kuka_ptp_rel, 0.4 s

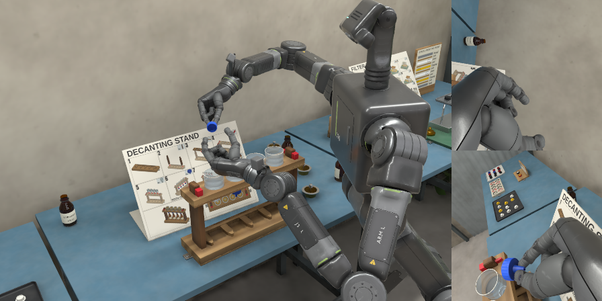R joints 108 74 -99 124 93 -34 79, 436 -158 355, 0 83 -56, 99 -8 -11, 0, tips 15 36 124, 16 54 126, 6 45 63, -10 42 56, -22 42 51. L joints 22 34 -29 134 24 -28 148, 425 37 398, 20 -85 49, -93 0 37, 30, tips 15 -15 125, 15 -78 126, 7 -44 74, -10 -40 66, -21 -39 60. Torso joints 337. Base. Camera 443 1126 910, -3 -89 -45, -100 6 -4

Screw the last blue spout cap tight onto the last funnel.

R: PTP_REL {A1 -5.47, A2 -1.79, A3 0.08, A4 2.91, A5 -11.65, A6 13.17, A7 21.82}
L: GRIP(30.4)
